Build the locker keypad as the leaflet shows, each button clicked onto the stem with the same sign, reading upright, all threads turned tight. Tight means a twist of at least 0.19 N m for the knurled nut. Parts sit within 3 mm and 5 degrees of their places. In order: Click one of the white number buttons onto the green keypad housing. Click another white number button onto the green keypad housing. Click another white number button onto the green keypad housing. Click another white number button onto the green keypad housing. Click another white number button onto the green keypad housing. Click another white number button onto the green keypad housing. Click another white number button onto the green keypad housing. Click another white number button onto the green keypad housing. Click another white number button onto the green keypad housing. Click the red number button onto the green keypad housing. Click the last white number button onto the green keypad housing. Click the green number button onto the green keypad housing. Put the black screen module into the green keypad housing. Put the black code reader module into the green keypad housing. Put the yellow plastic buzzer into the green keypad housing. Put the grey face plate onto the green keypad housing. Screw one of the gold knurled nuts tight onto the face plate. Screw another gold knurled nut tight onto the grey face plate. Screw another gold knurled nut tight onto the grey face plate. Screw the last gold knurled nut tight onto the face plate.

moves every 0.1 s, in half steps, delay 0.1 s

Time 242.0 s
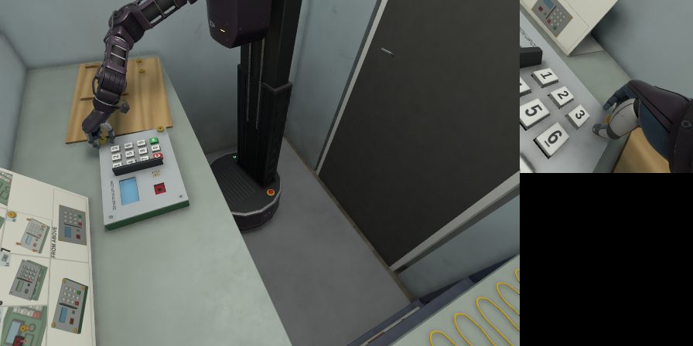C550 R384650400507600498423504436017t514519604i512560606m506537562r492534555l482533550e390591483

R480500541515500508500t498500500
R472500543518500512500
R458500535513502517500t499499500i499498499
R444500501496502522500i498489498
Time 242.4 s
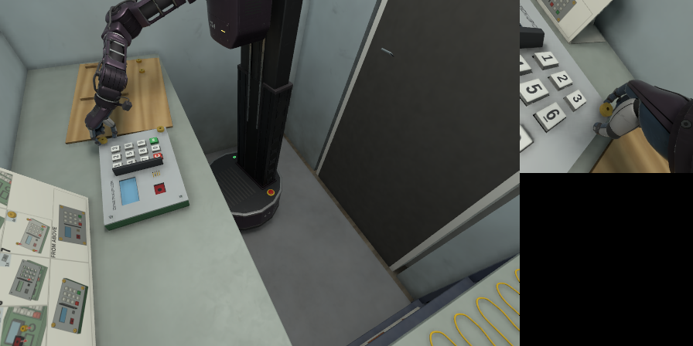C550 R379650406500600507423505437020t513519604i513567606m506537562r492534556l482533550e388589485

R458498468484500519500i499490498
R497500459484500502500i499498500
R524500460485500492500i500501501
R532498458482500488500
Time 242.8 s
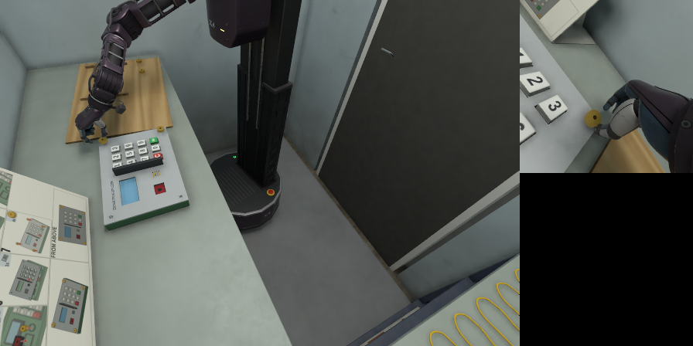C550 R374650402495600499423495437018t508517604i512559605m506537562r492534556l482533550e389591483

R540498472488500487500
R555498505502500479500t511509501e496498507
R545500533516500481500t507509500e487490514
R507500542518500497500t502503500e485486514
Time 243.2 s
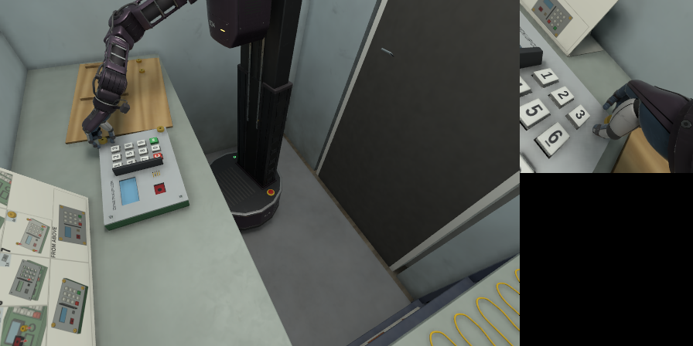C550 R384650400507600497423504437017t514519605i513560606m506537562r492534556l482533550e390591483

R480500541517500510500t499500500
R474500542518500512500t498499500
R459500532513502515500i497497499
R444500501496500522500i497489499
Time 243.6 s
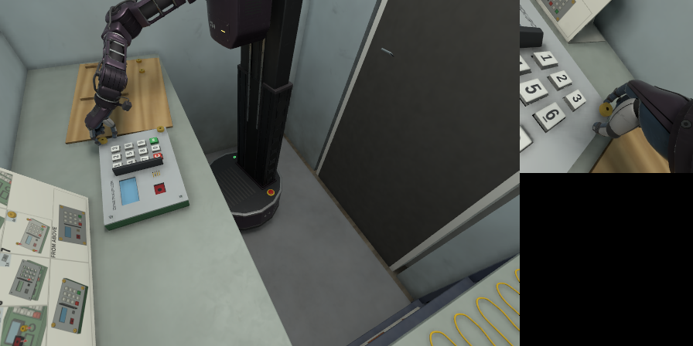C550 R381650405502600507423505437022t513519605i514570606m506537562r492534556l482533550e388590484

R458498470484500519500i499490499
R497500459485500504500i500498500
R526500460485500492500
R532498458482500488500i500502500
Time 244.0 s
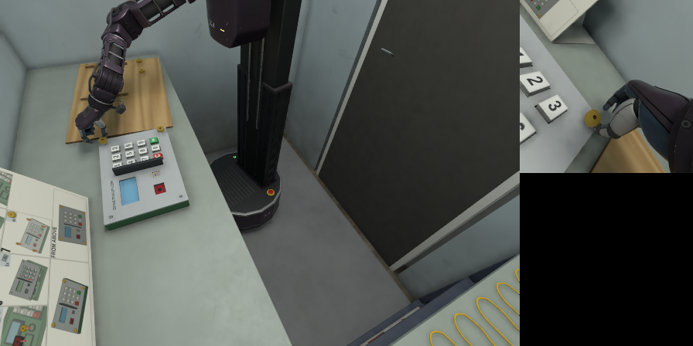C550 R375650401495600498423495437020t506515604i512559605m506537562r492534556l482533550e390591483

R540498472488500487500t508503500
R554498506503500481500t510509500e497498503
R545500533516498481500t506508499e487490514
R507500542517500495500t501502500e486486516
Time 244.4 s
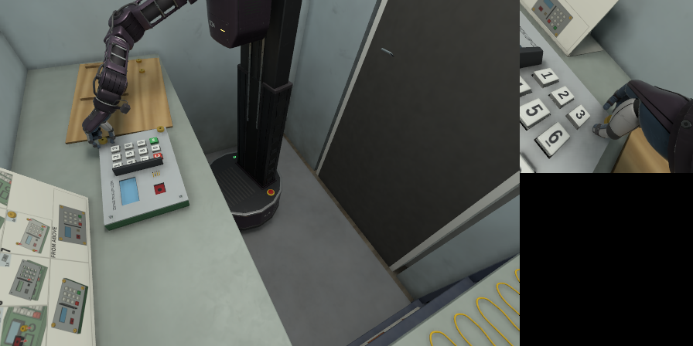C550 R384650400507600497423503437017t514519604i512560605m506537562r492534556l482533550e390591483

R480500541517500508500t499500500
R472500543518500514500
R457500533513502517500i499497500
R444500501496502522500i498489499
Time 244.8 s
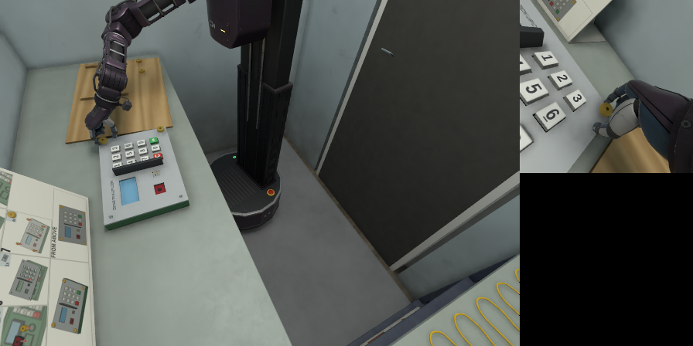C550 R379650406500600508423505437020t513519604i513567606m506537562r492534556l482533550e388589485

R458498470484500517500i499490499
R497500459483500505500i499498499
R524500460483500492500i500501500
R534498457482500488500t501500500
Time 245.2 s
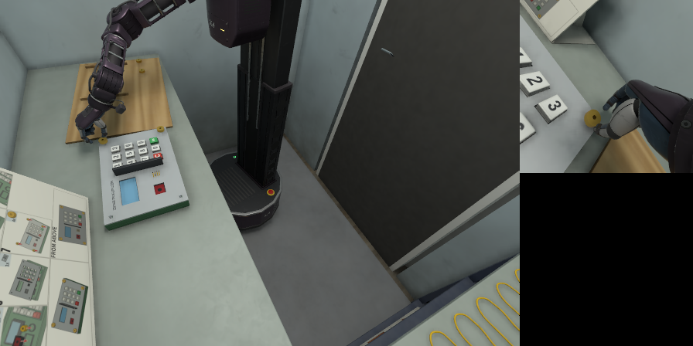C550 R374650402494600499422495437018t508517604i512558605m506537562r492534556l482533550e389591483

R526498460483500492500t508503500
R515498471491500496500t511509500e507500488
Rt508511500e499496496
Rt502503500
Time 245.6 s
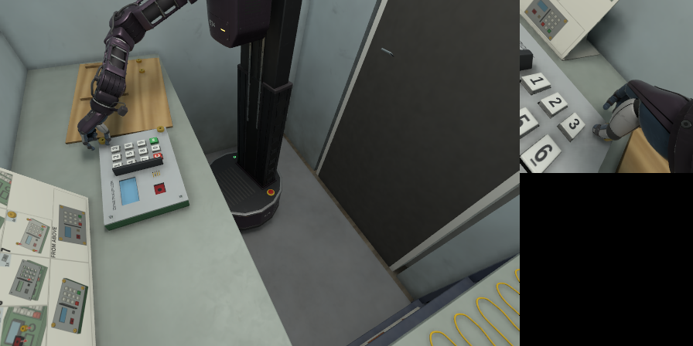C550 R378650395499600491423493437017t514519604i513560605m506537562r492534556l482533550e391592480

Rt499500500
hold
Rt498499500
R518500512505500495500
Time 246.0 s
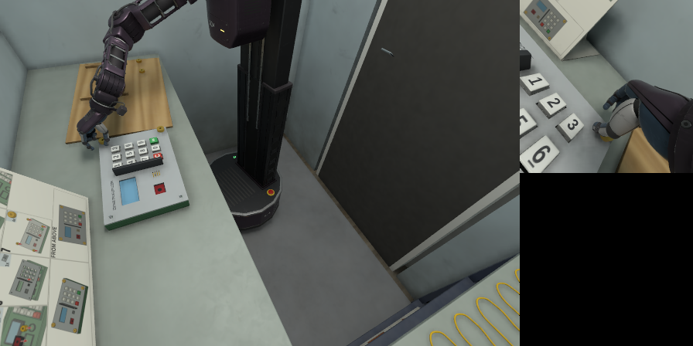C550 R378650395499600490422493437017t514519604i513560605m506537562r492534556l482533550e391592481

R544500531514500484500
R541500545519498484500
R509498541518498497500
R480498539517500508500
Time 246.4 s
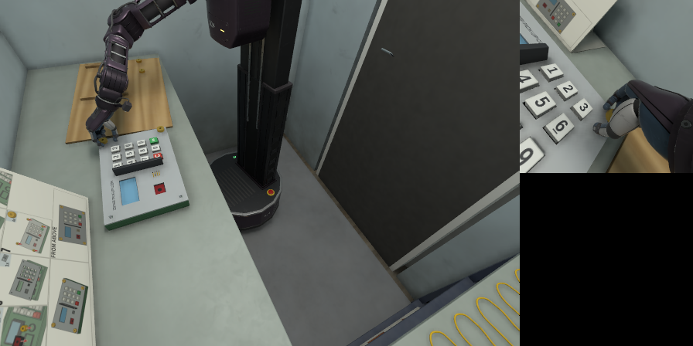C550 R384650402506600500423504436017t513519604i514561605m506537562r492534556l482533550e389591484

R472500541520502511500e487482512
R459500532513502515500i497496499
R446500500496502522500i497489499
R460498468484500519500i499491499
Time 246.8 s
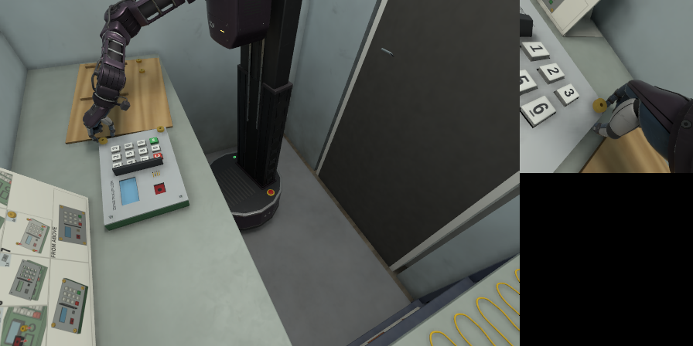C550 R376650406496600505422501437017t513519604i512561605m506537562r492534556l482533550e388589485

R497500459483500505500i500498500
R524500458483500492500i501501500
R532498458482498488500
R542498472489498484500t508503500i500501500
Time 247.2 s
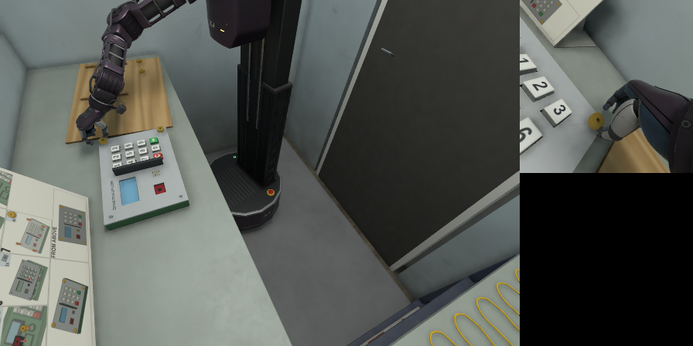C550 R376650399497600495422495437025t504511604i513560605m506537562r492534556l482533550e390592482

R555498505504500478500t512509500e497496503
R544500531516500483500t507509499
R507498542516500498500t501502500
R480500541515500508500t498500500
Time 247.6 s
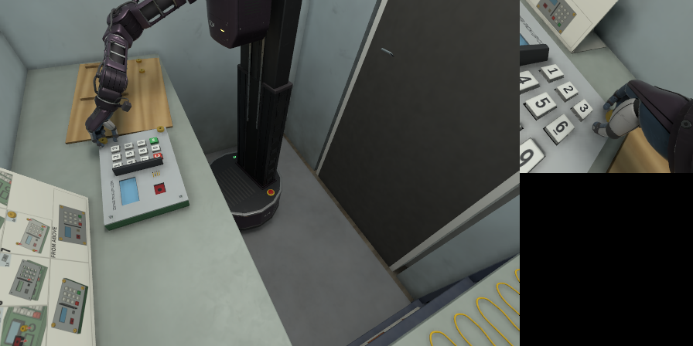C550 R384650402507600500423505436016t515520604i513560605m506537562r492534556l482533550e389591483

R472500543518500512500
R459500532513502517500i498496500
R446500500496502522500t499499500i498489499
R460498468484500519500i500491499
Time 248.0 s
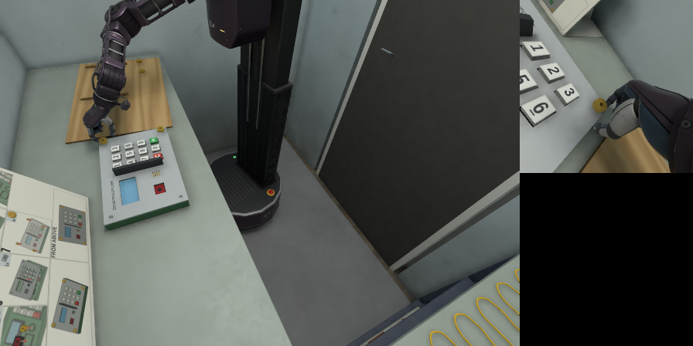C550 R376650406496600505423500437017t513519604i513561606m506537562r492534556l482533550e388590485

R496500457485500504500i500498500
R524500458485500492500i500501500e510504485
R532498458482500488500e512508484
R540496472487500485500t509503501e506504492
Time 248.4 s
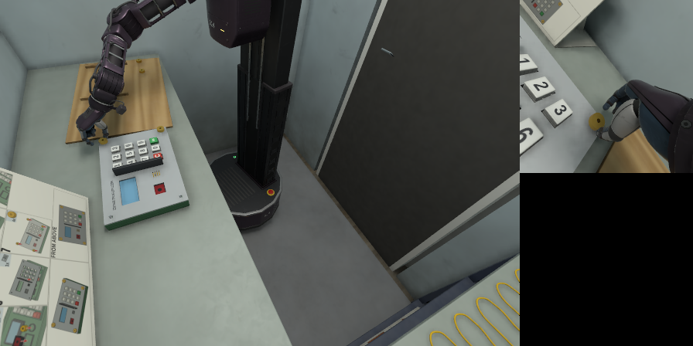C550 R376650399497600495422495437025t503511604i513560605m506537562r492534556l482533550e390591482

R555498505502500479500t512509501e497500505
R545500533516500483500t508509500
R509500541518500497500t501503500
R480498539517500508500t498500500
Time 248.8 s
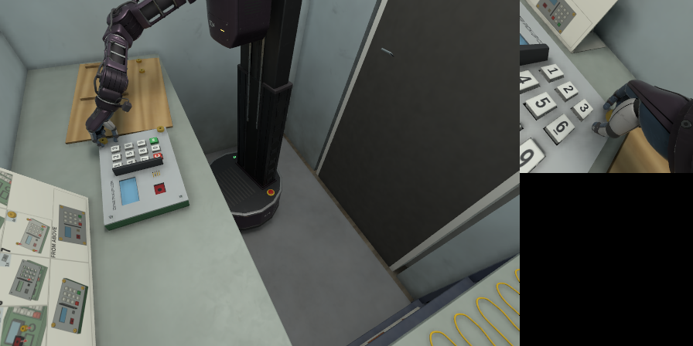C550 R384650402506600500423505437016t515520605i514561605m506537562r492534556l482533550e389590483

R472498543518500512500
R460500534513502515500i498497500
R446500500496500522500t499499500i498489499
R460498468484500519500i499491499
